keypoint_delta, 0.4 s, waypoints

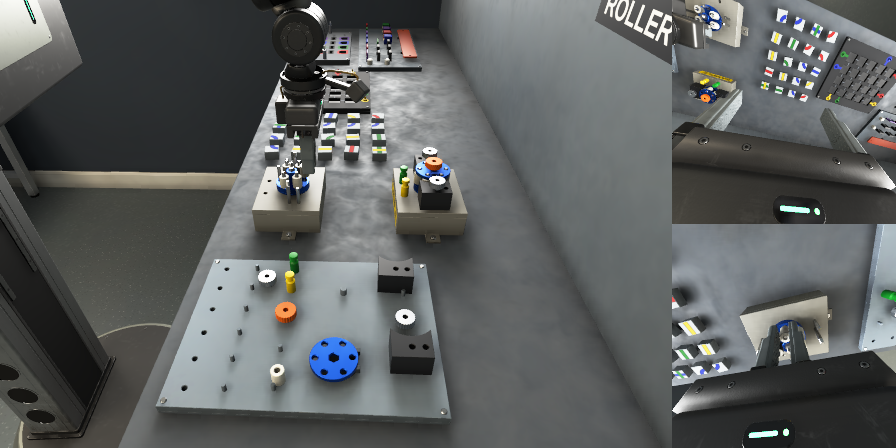R -51 367 638, 0 100 0, -5 0 -100, 15. L -13 117 875, 0 100 0, -3 0 100, 110. Base. Camera 449, -1 62 79, 100 2 0

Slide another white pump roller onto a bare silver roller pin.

R500511500499500486501500515 L500500500 B500500500
